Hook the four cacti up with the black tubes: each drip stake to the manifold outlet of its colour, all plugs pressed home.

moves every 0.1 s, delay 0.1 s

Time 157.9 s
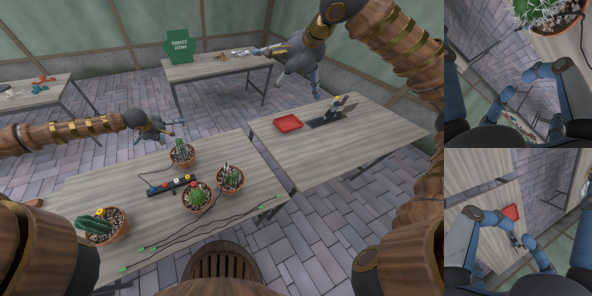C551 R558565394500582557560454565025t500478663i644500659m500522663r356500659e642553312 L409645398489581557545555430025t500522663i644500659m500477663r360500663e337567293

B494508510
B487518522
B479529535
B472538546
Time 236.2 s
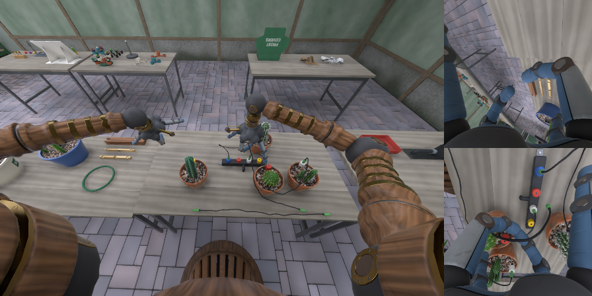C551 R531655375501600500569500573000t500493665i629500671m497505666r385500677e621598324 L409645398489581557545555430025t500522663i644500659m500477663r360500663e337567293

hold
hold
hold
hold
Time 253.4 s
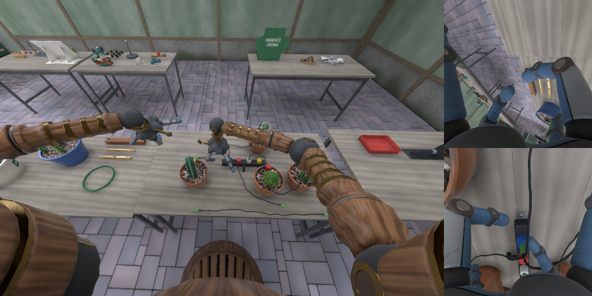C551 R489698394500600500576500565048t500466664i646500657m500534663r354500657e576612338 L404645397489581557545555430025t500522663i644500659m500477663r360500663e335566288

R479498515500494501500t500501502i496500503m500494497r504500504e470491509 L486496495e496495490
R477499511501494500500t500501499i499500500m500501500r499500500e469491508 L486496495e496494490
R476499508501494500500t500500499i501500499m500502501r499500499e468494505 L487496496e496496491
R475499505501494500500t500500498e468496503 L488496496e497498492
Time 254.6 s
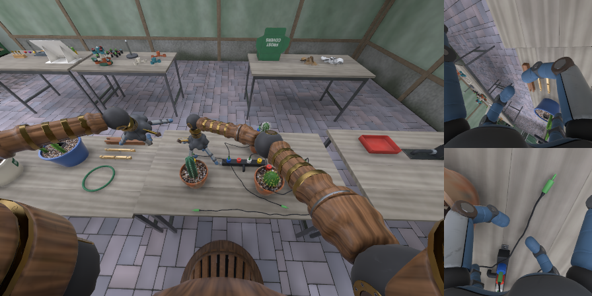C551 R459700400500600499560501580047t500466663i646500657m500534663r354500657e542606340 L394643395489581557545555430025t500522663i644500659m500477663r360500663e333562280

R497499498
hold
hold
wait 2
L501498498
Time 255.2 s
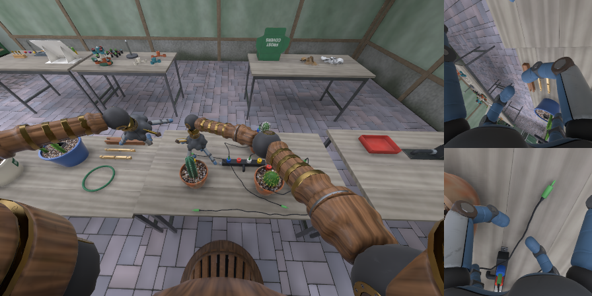C551 R457700400500600500559500581047t500466663i646500657m500534663r354500657e541606340 L394643395489581557545555430025t500522663i644500659m500477663r360500663e332562280

hold
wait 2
R502499499
R503499499 B500502500
R505499498 B500504500
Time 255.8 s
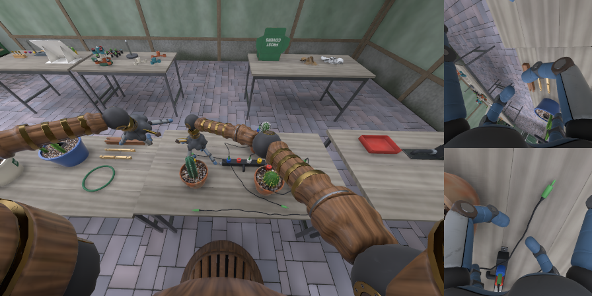C551 R458700400499600500559500581047t500466663i646500657m500534663r354500657e541606340 L394643395489581557545555430025t500522663i644500659m500477663r360500663e332562280

R506499498 B500506500
R508499498 B500507500
R510499498 B501509500
R513499498 B501511500
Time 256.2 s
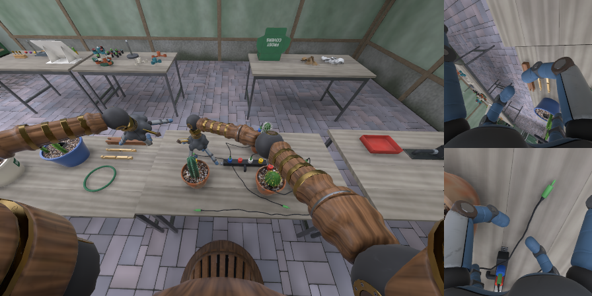C551 R461700400500600500559500581047t500466663i646500657m500534663r354500657e545607341 L394643395489581557545555430025t500522663i644500659m500477663r360500663e332562280

R513499498 L502499499 B500513500
R514499498e509498502 B500513500
R515499497 B501514500
R517498498 B501515500
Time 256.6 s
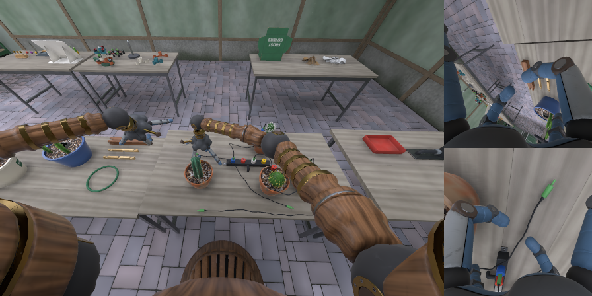C551 R467700400500600500559500580047t500466663i646500657m500534663r354500657e552607341 L394643395489581557545555430025t500522663i644500659m500477663r360500663e332562280

R517500498 B500516500
R517500498 B500516500
R517499497 B501516500
R517498498 B501516500
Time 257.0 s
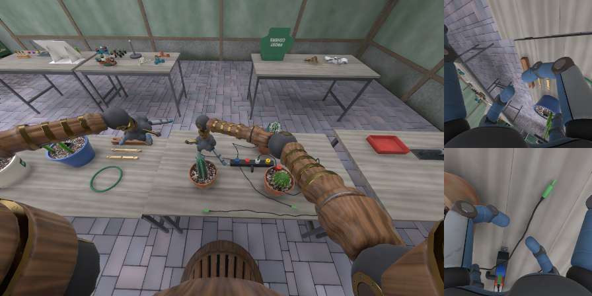C551 R474700399499600500559500581047t500466663i646500657m500534663r354500657e559609341 L394643395489581557545555430025t500522663i644500659m500477663r360500663e332562280

R516499498 B500515500
R516499498 B500514500
R515499498e508498501 B501514500
R514498498 B501513500
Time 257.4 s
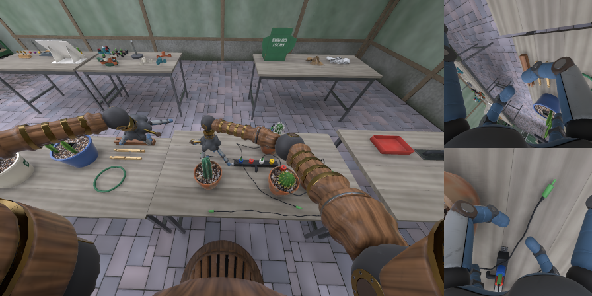C551 R480700399499600500559500581047t500466663i646500657m500534663r354500657e566609340 L394642395489581557545555430025t500522663i644500659m500477663r360500663e332562280

R512499499 B500512500
R511500498 B500510500
R509499498 B500508500
R508498499 B500506500
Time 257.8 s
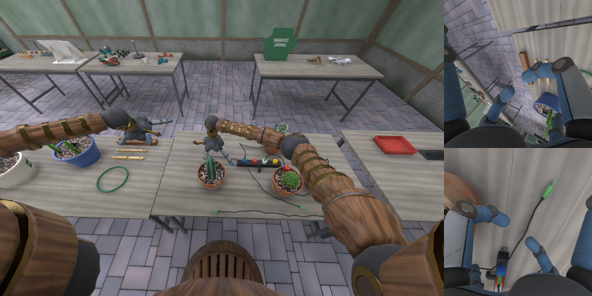C551 R485700398500600500559500581047t500466663i646500657m500534663r354500657e570610340 L394643395489581557545555430025t500522663i644500659m500477663r360500663e333562280

R506499499 B500505500
R504499498 B500503500
hold
R501499499
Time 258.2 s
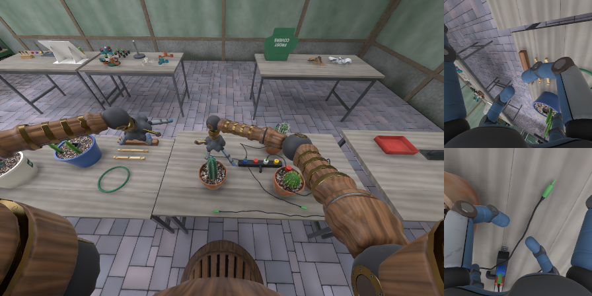C551 R486700398500600500559500580047t500466663i646500657m500534663r354500657e572610339 L394643395489581557545555430025t500522663i644500659m500477663r360500663e332562280

hold
hold
hold
R497499502500498500500t500503500m500497500
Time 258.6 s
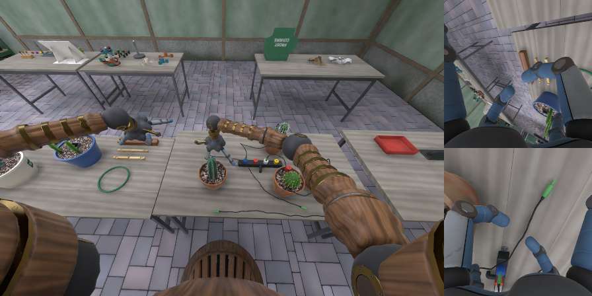C551 R486700398500600500559500581047t500466663i646500657m500534663r354500657e571610340 L394642395489581557545555430025t500522663i644500659m500477663r360500663e332562280

R493499507500495500500t500508500m500491500
R486499514500491500500t500501500m500499499
R480499520501488500500t500501498i497500503m500497497r503500503
R476499522501487500500t500505500i499500500m500496500r499500500
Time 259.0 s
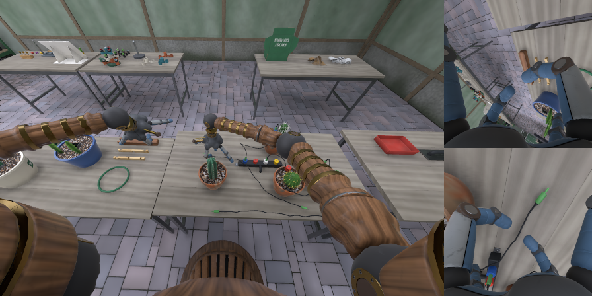C551 R480700405500600499549501587040t500470663i646500658m500530662r354500658e561607341 L394643395489581557545555430025t500522663i644500659m500477663r360500663e332562280

R477499521501487500500t500506500m500496501
R484499515501490500500i501500499r499500499
R491498508501494500500t500501500
R497498503t500502499i504500497m500497498r500500499
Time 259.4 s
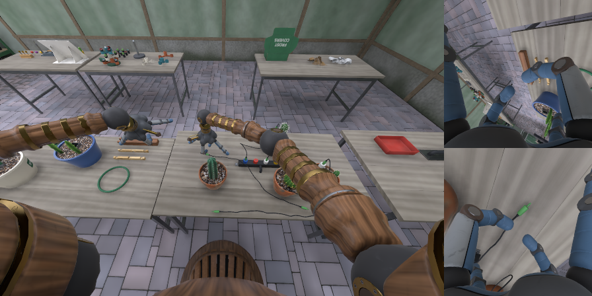C551 R472700412500600499535501594030t500476663i643500661m500526663r356500659e547604342 L394643395489581557545555430025t500522663i644500659m500477663r360500663e333562280

Rt500502500i503500497m500498500r498500498
Rt500501499m500498499
Rt500502499i499500501m500496498r498500498
R501500499t500500501i501500499m500499500r496500497
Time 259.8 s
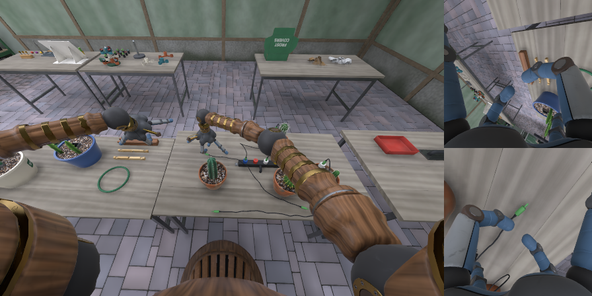C551 R472700412500600500535500594026t500478662i645500658m500523662r358500661e546604342 L394642395489581557545555430025t500522663i644500659m500477663r360500663e332562280

R500503499t500502500i498500501m500498499r498500498
R498509500t500500501i501500499m500500502r496500496
R496519500t500501499i502500498m500499500r499500499
R495527500t500499500i505500496m500500501r498500498
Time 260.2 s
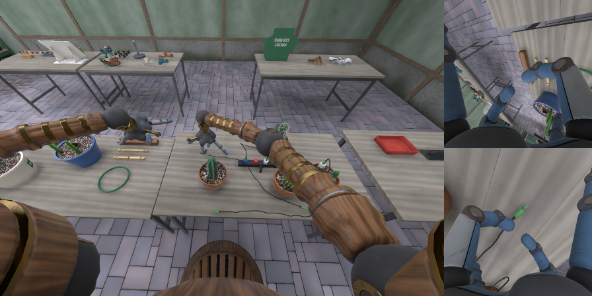C551 R471705413500600500535500594023t500479662i642500661m500522662r355500658e542606341 L394642395489581557545555430025t500522663i644500659m500477663r360500663e332562280

R497531500t500499501i504500496
R499530500t500499501
R501523499i501500499
R502515498
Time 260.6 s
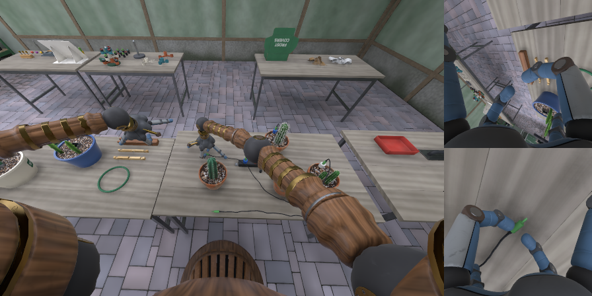C551 R470718413500600499535501594024t500478663i646500657m500522663r354500657e531610336 L394643395489581557545555430025t500522663i644500659m500477663r360500663e333562280

R502508498
R501503498
hold
hold
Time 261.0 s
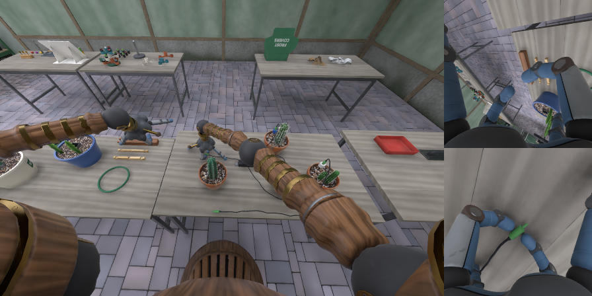C551 R469720414500600500535500594024t500478662i646500658m500522662r354500657e528611335 L394642395489581557545555430025t500522663i644500659m500477663r360500663e332562280

hold
R502500498t500504501m500496501
R502501498
Rt500504501m500496501
Rt500504501m501496501
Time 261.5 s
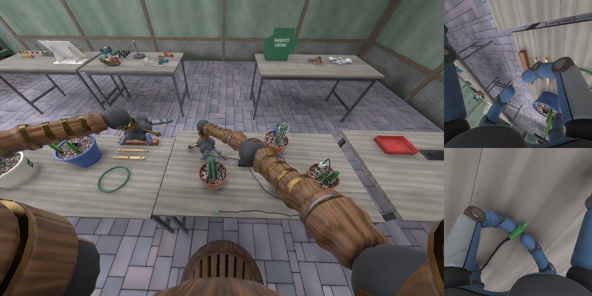C551 R469720414500600500535500594016t500482662i646500658m499518662r354500657e527611335 L394643395489581557545555430025t500522663i644500659m500477663r360500663e332562280

Rt500504501m501496501
Rt500499500m501500500
Rt500501498i498500502m500497497r502500502
Rt500504496i493500506m500493494r507500506
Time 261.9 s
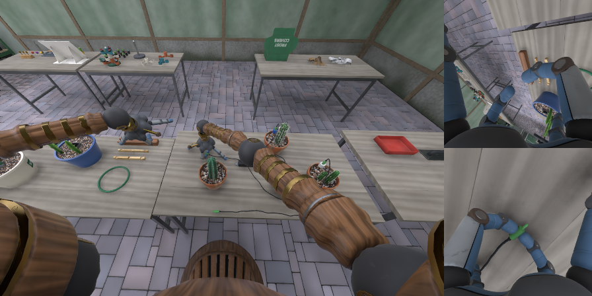C551 R470720414500600500535500594011t500485662i646500658m500515662r354500657e527611335 L394643395489581557545555430025t500522663i644500659m500477663r360500663e332562280

Rt500506496m500490493r508500506
Ri492500506m500491495r508500506
R502499497i492500506r508500506
Rr508500506
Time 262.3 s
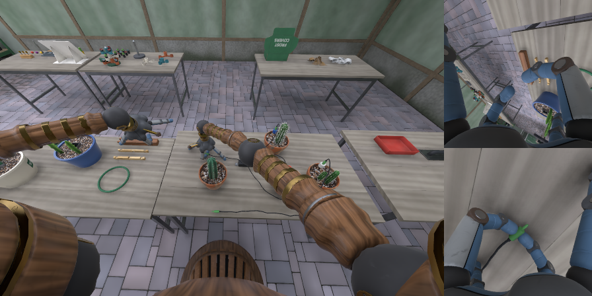C551 R469720414500600500535500594008t500486661i641500662m500514660r360500662e527611335 L394643395489581557545555430025t500522663i644500659m500477663r360500663e332562280

Ri492500506
R502497497t500506497r508500506
R502494497
R503487497501502500500i492500506r508500505e511494506
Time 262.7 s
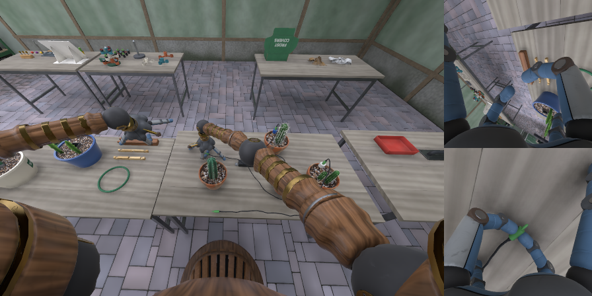C551 R469719414500600500535500594008t500486661i636500666m500514661r365500666e529611335 L394643395489581557545555430025t500522663i644500659m500477663r360500663e332562280

R505479496501505501500t500506496i492500505m500491494r508500505
R510472494501508501500i492500505r508500505
R516469492501511501500i492500505r508500505
R522469491502513502500i492500504r509500505
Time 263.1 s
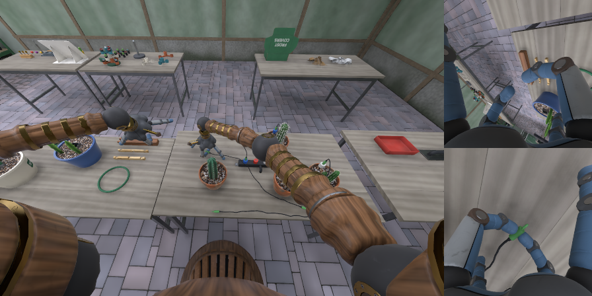C551 R473709412500600503545498589008t500486662i626500672m500514661r374500672e546609340 L394643395489581557545555430025t500522663i644500659m500477663r360500663e332562280

R528471488503514502500r509500504e552496505
R533472485503514502500e555496501
R537472483504515503500i495500502r505500502e559500495
R542473481506516504500e562503489
